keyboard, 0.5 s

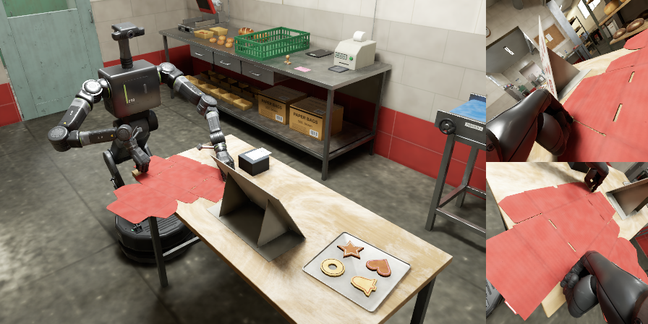R -551 1046 1742, -24 97 9, 89 26 -37, 0, tips 21 44 80, 18 45 123, 6 43 74, -10 40 67, -22 39 60. L -126 1048 1645, 12 90 -41, -25 43 87, 0, tips 21 -44 81, 17 -50 125, 6 -44 75, -10 -40 66, -22 -39 60. Base. Camera 1879, -2 50 86, 100 4 0

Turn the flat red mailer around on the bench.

R> a26 w13 i2 j4 index 0 1 0 L> a19 r1 w64 i5 j1 index 1 1 0
